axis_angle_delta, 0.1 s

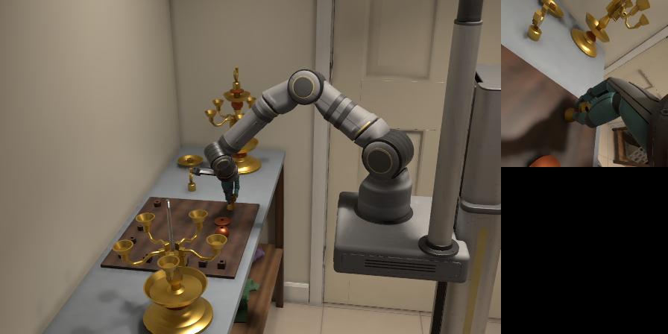R 502 -172 47, 0 0 -100, -20 -98 0, 8, tips 13 26 104, 19 46 105, 6 48 106. Base. Camera 146 1336 857, 17 -89 -42, -98 -18 -2

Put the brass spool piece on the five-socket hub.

position: 0.0 1.1 3.6; rotation: -0.01 0.01 1.00 1.7; gripper: 0.0; thumb: 0.1 1.5 -0.5; index: -0.1 -0.6 -0.2; middle: -0.1 -0.9 -0.4
base: 0.0 0.0 0.0
